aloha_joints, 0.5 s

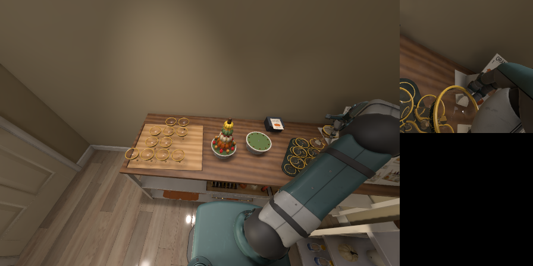R joints 45 40 75 27 -16, 557 -492 305, -9 -14 -99, 84 -54 0, 75, tips 15 3 124, 21 92 125, 4 93 125. Torso joints 671. Base. Camera 16 180 858, 63 6 -77, 10 -100 0
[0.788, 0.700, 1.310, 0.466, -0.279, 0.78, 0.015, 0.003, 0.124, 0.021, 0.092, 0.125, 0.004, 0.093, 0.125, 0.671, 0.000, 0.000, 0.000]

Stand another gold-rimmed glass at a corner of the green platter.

[0.956, 0.840, 1.059, 0.578, -0.284, 0.62, 0.016, 0.024, 0.124, 0.021, 0.079, 0.126, 0.004, 0.086, 0.125, 0.671, 0.000, 0.000, 0.000]
